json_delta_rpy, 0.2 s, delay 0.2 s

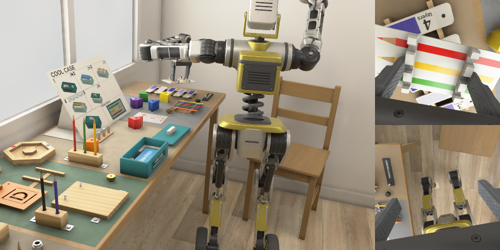R 401 -39 399, 0 0 -100, 0 -100 0, 110. L 359 374 100, -6 6 -100, -69 72 8, 85. Base. Camera -1757 177 654, 93 6 -36, 9 -99 6

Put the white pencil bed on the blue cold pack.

{"left": {"position": {"x": -4.2, "y": -14.1, "z": -0.1}, "rotation": {"roll": -0.9, "pitch": 1.0, "yaw": -12.2}, "grip": 0.68}}
